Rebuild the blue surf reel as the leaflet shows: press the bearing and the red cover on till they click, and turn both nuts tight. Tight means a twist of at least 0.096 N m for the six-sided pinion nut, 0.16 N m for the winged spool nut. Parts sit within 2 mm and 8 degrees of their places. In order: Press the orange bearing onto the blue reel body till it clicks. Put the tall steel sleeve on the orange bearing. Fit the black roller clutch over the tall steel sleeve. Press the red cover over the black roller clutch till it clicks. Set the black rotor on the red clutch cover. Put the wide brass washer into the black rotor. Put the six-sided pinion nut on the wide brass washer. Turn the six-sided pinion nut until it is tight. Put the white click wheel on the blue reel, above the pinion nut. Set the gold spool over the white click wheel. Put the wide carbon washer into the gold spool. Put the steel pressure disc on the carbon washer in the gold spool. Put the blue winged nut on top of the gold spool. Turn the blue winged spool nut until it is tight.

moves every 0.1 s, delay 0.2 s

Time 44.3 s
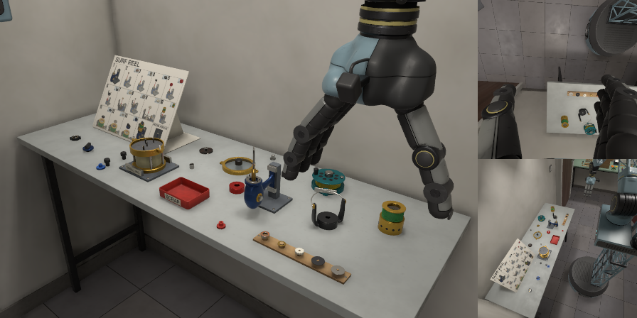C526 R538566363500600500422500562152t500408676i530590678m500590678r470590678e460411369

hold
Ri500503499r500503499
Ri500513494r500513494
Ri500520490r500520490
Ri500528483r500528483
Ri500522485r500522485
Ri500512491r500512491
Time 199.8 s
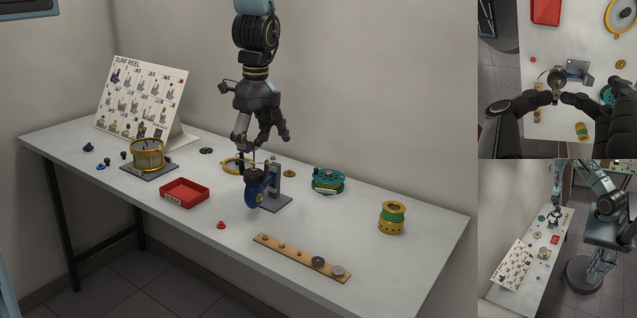C526 R507609482500600500558500581011t500480658i530600674m500515660r470606672e488427466

hold
R500506500
R500512500
R499513499
R500508500t500502499r500504497
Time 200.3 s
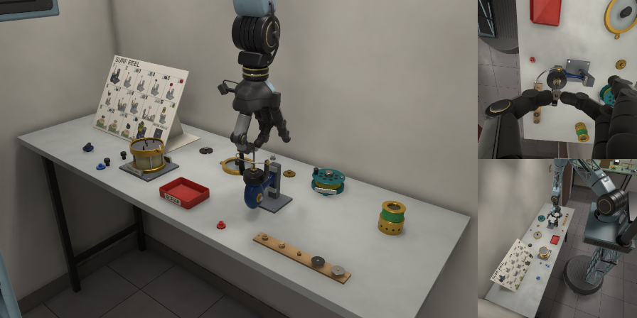C526 R507612482500600500558500581011t500480658i530600674m500515660r470606672e489430467

R500503500t500501500m500498499r500502499
Rt500499500m500501500r500501500
hold
Rt500498500m500502500
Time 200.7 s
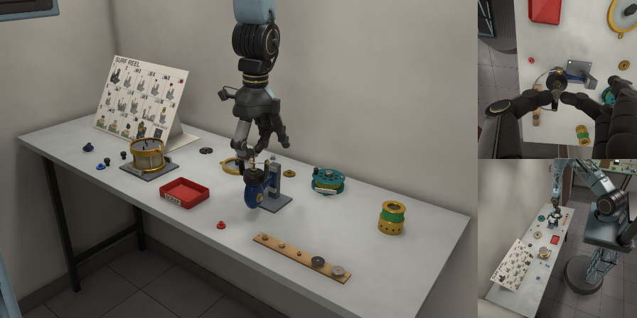C526 R507614482500600500558500581011t500480658i530600674m500515660r470606672e490431468

Rt500497500i500508496m500505500r500507496
Rt500494500i500515491m500507500r500512491
Rt500496500i500516490r500514490
Rt500498500i500515489
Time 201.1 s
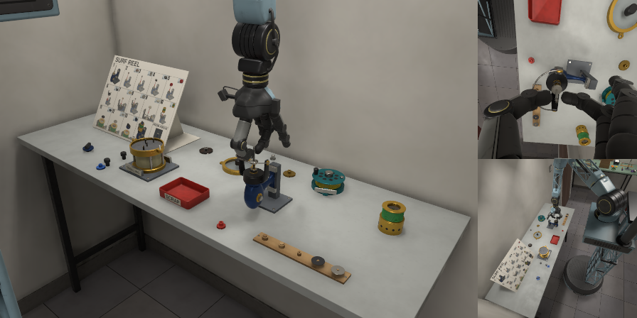C526 R507614482500600500558500581019t500477658i530607670m500519660r470612668e490431468

Ri500511492r500509493
Ri500507494r500505496
Ri500504497r500505495
Ri500502498
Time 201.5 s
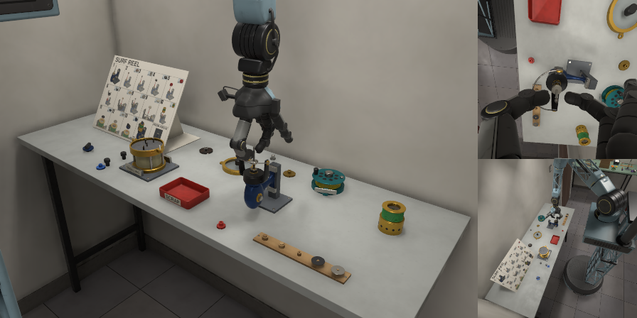C526 R507614482500600500558500581024t500475658i530623659m500522660r470621660e490431468

Rr500503497
Rr500505496
hold
R500497500t500497500m500503500
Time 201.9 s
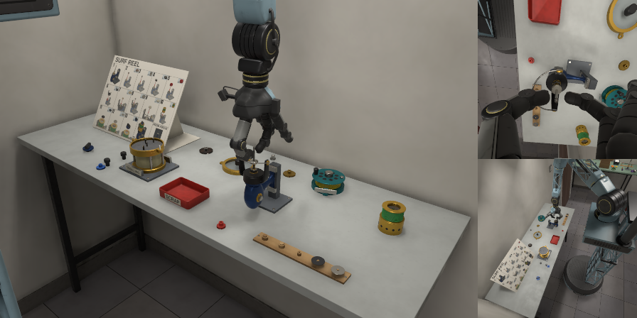C526 R507614482500600500558500581024t500475658i530624657m500522660r470621660e490431468

R500491500t500493500m500507500r500501499
R500484500t500490500m500510500
R499478500t500490501m500510501
R499477500m500507501
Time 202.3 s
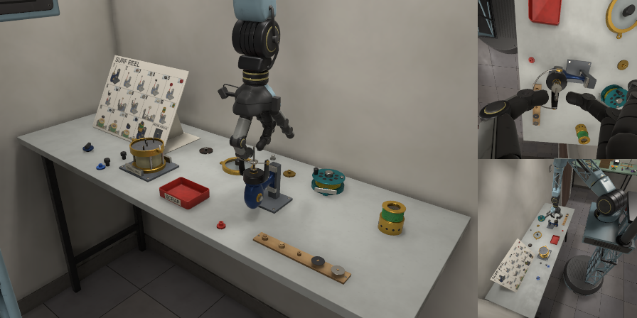C526 R507609482500600500558499581038t500468658i530624657m500530661r470625657e489429466

R500480500
R500486500t500498501
R500492500
R500496500
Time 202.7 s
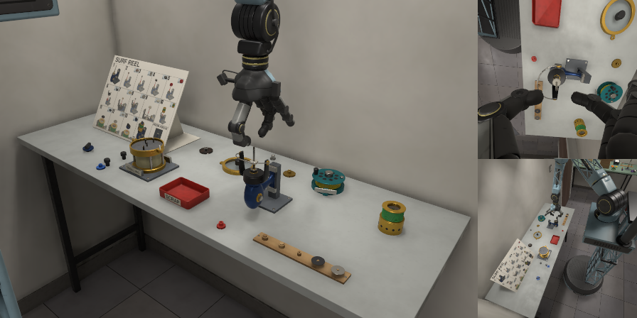C526 R507602482501600500558499581049t500463659i530624657m500535661r470625657e486421463

hold
hold
hold
Rt500498502i500499501m500503502r500498501
Rt500487511i500491507m500515511r500491507
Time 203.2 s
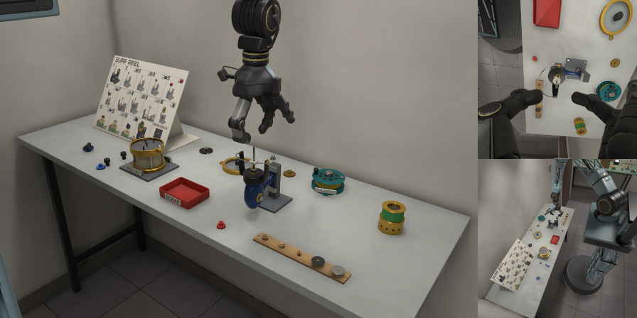C526 R507602482500600500558500581050t500462660i530624657m500536662r470624658e486421463

Rt500468518i500479515m500534517r500479514
Rt500456515i500471518m500544514r500472517
Rt500462507i500475514m500538505r500475514
Rt500476501m500521500
Rt500486498m500509499
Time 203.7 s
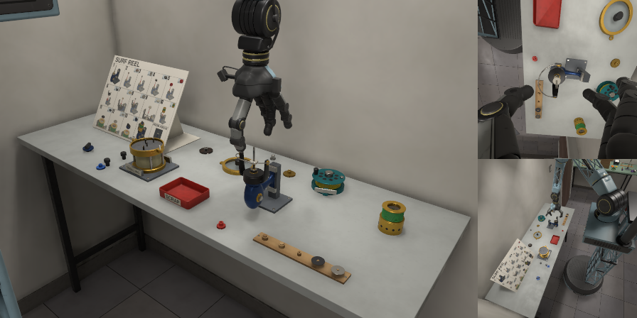C526 R507602482500600500558500581137t500421678i530597675m500581679r470597675e486421463

hold
hold
R503497499t500503499i500495500m500496500r500496500
R507494498t500507499i500492500m500492500r500492500e502497488
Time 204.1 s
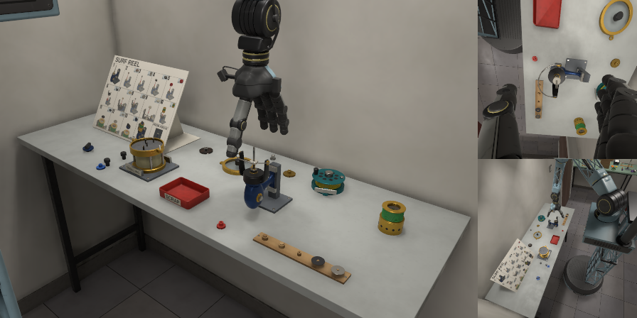C526 R507602482500600500558500581152t500407676i530591678m500591678r470591678e486421463

R513492497t500509499i500490500m500490500r500490500
R517493496t500510499i500490500m500490500r500490500
R524496496t500509500i500490500m500490500r500490500
R530501495t500508500i500490500m500490500r500490500
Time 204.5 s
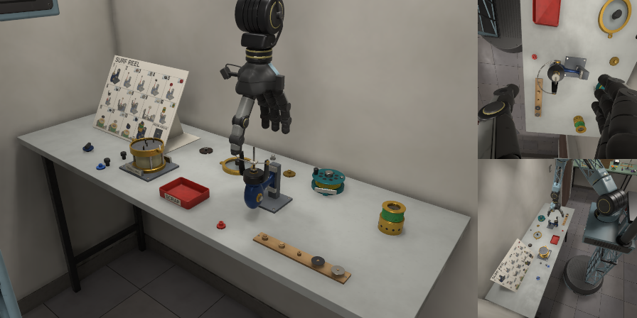C526 R512599481500600500558500581138t500417676i530579678m500579679r470579678e487420457

R535507493t500507500i500490500m500490500r500489500
R538512492t500507500i500489500m500489500r500489500
R540515492t500507500i500489500m500489500r500489500
R540517493500500500500t500507500i500489500m500489500r500489500
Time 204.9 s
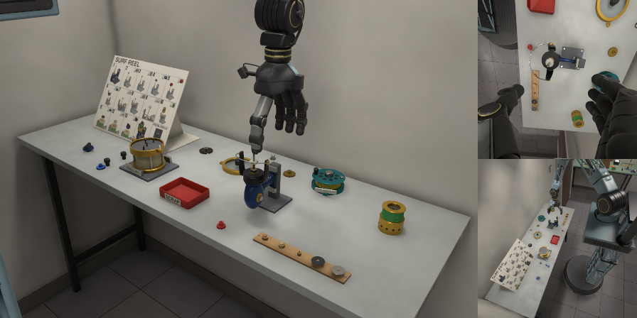C526 R523600479500600500558500581119t500425676i530568678m500568679r470568678e492426448

R540518493t500508499i500489500m500489499r500489500
R541518492t500509499i500488500m500489499r500488500
R540518492t500510500i500495500m500496500r500495500
R540518492t500510500i500495500m500495500r500495500
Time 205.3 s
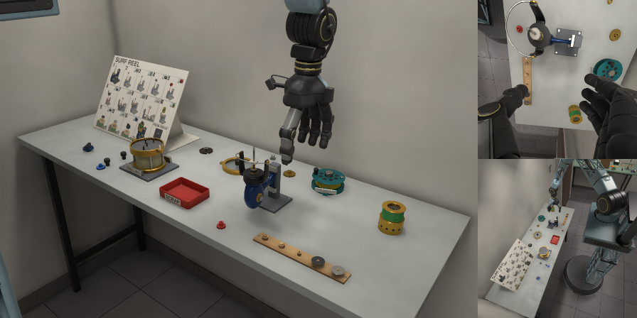C526 R542608476499600500558501581094t500435676i530553678m500553678r470553678e498438441

R540517493t500510500i500497500r500497500
R541517492t500504500i500499500m500499500r500499500e509535488
R541518492i500497500m500497500r500497500e508537489
R540518492t500501500i500499500m500499500r500499500e507538492
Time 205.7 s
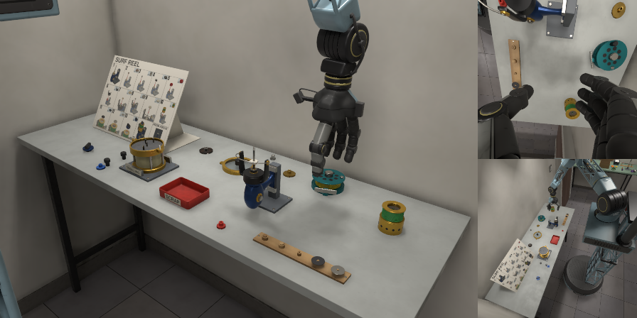C526 R556614473499600500558501581081t500444676i530549678m500549678r470549678e502453436

R540518492t500504500e506540494
R539517493t500505500e505541497
R537517493t500500499e503541498
R534515494t500502500i500498500m500498500r500498500
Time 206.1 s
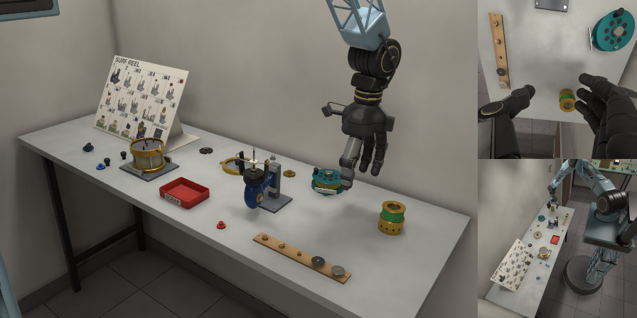C526 R573622470499600500558501581078t500446676i530548678m500548678r470548678e505470433

R529513495i500499500m500499500r500499500
R525511496t500502500
R520509497t500502500i500501500m500501500r500501500
R516507497
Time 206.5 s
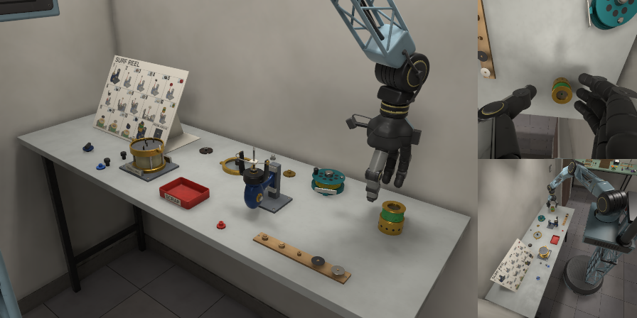C526 R587628467499600500558501581075t500449676i530547678m500547678r470547678e505485434

R512505498
R508504498
R506502499
R504501499
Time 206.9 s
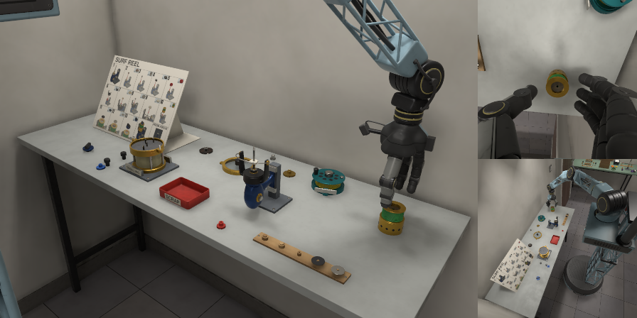C526 R592630466499600500558500581075t500450676i530548678m500548678r470547678e504493436

hold
hold
hold
hold
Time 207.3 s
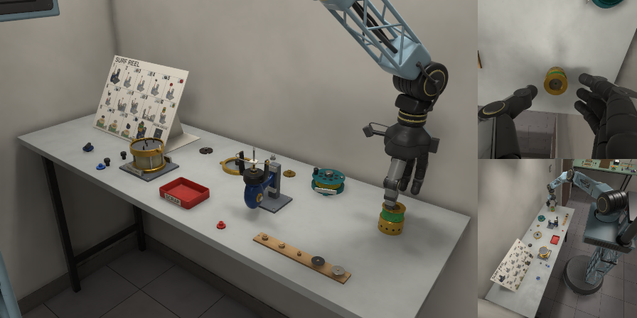C526 R594631466500600500558500581075t500450676i530548678m500548678r470547678e504495436

hold
R499508499
R499516498
R498522498
R500521499
